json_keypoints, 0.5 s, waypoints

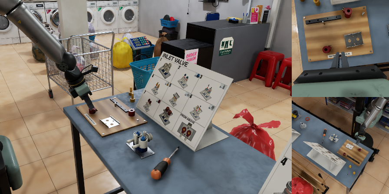R 120 -436 70, -2 -38 -93, -100 6 0, 6. Base. Camera -825 -73 582, 74 -51 -43, -56 -83 3
{"arm": {"points": [122.1, -390.7, 181.3, 132.7, -436.7, 70.3, 106.9, -435.2, 70.2]}, "base": [0.0, 0.0, 0.000]}

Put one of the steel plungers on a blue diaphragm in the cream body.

{"arm": {"points": [-57.3, -437.6, 203.3, -55.0, -484.7, 92.2, -80.5, -478.6, 92.1]}, "base": [-0.1, 0.0, 0.000]}
